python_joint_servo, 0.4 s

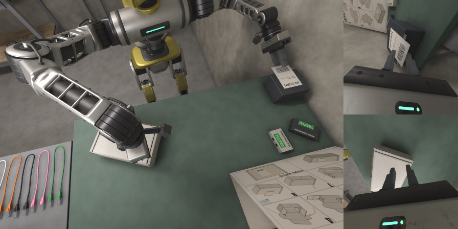R joints 122 27 -117 74 -60 88 -51, 520 -171 165, 0 0 -100, 100 1 0, 28. L joints 124 133 -116 131 -112 44 -89, 359 471 86, 87 4 -50, -50 6 -86, 28. Torso joints 354. Base. Camera 658 -85 641, -41 6 -91, 32 94 -8
right.servo_j([2.125, 0.474, -2.040, 1.296, -1.052, 1.533, -0.885])
right.gripper.move(0.028)
left.servo_j([2.162, 2.320, -2.032, 2.294, -1.961, 0.774, -1.554])
left.gripper.move(0.028)
torso.move(0.354)
base.move(0.000, 0.000, 0.000)

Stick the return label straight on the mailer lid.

left.servo_j([2.166, 2.305, -2.014, 2.301, -1.969, 0.794, -1.524])
left.gripper.move(0.014)
